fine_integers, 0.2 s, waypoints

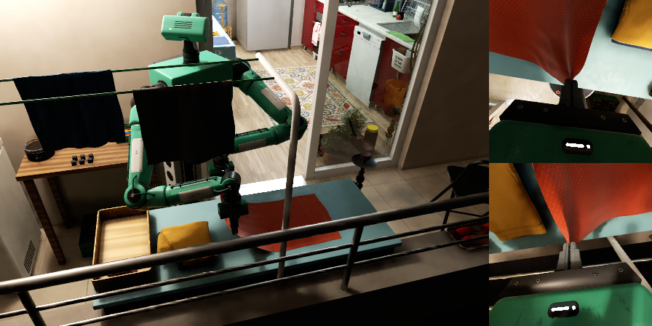R 594 -209 951, 20 -10 -97, 44 90 -1, 2. L 345 -76 950, 0 0 -100, -44 -90 -1, 2. Base. Camera 1400 -867 2013, -61 54 -58, 66 75 1
59390,-20922,95103,6518,28462,-821,212,34482,-7613,94990,-30534,7167,-29,206,0,0,0

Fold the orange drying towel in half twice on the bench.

59326,-21052,95110,6520,28460,-816,181,34419,-7743,95002,-30530,7166,-34,85,449,1001,-12
